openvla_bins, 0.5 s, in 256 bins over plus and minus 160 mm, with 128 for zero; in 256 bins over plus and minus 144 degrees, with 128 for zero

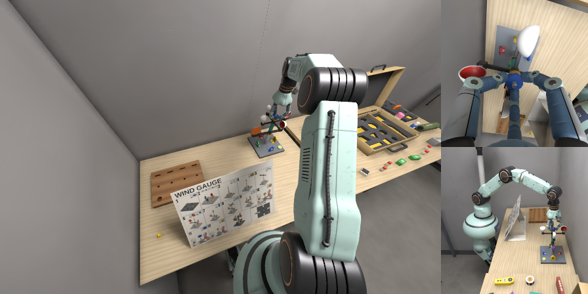R 303 -172 802, 1 62 79, 3 79 -62, 26, tips 0 -21 146, 18 11 146, -18 10 146. Base. Camera 771, 0 -62 -78

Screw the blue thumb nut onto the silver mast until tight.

128 128 128 128 107 102 63 128 116 131 142 135 133 116 136 133 128 128 128
